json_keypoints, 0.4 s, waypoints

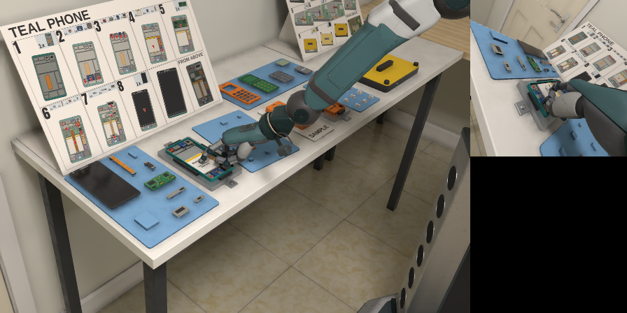R 26 -662 811, -1 -16 -99, -8 -98 16, 0, tips 33 78 94, 29 116 119, 5 41 64. Base. Camera 948 -515 1507, -81 -12 -58, -19 98 7
{"arm": {"points": [27.0, -642.6, 929.2, 27.2, -651.8, 809.1, 25.6, -671.5, 812.3], "thumb": [32.5, 78.2, 94.4], "index": [28.9, 115.6, 118.6], "middle": [5.0, 40.5, 64.2]}, "base": [0.0, 0.0, 0.000]}

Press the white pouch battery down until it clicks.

{"arm": {"points": [26.6, -643.8, 912.3, 26.4, -648.5, 791.9, 24.8, -668.3, 794.4], "thumb": [33.4, 77.9, 95.1], "index": [28.7, 106.5, 122.6], "middle": [5.0, 40.2, 64.4]}, "base": [-0.1, 0.0, -0.001]}
